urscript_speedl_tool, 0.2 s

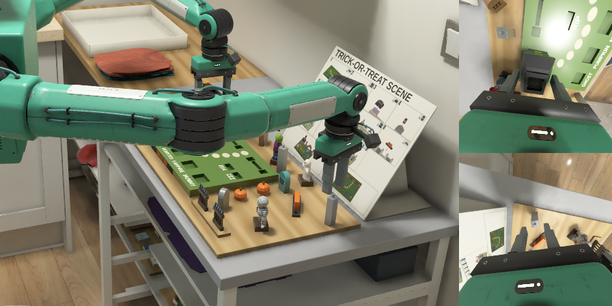R 264 796 1440, 0 100 0, -69 0 -73, 36. L -8 802 1891, 0 100 0, -91 0 -41, 67. Base. Camera 1709, 2 45 89, 100 -5 0

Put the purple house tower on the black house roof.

speedl(in_tool([0.000, 0.000, 0.000, 0.00, 0.00, 0.00]), a=5) # right
rq_move(172) # right
speedl(in_tool([-0.004, -0.002, -0.054, 0.00, 0.00, 0.00]), a=5) # left
rq_move(99) # left
set_base([0.000, 0.000, 0.00])
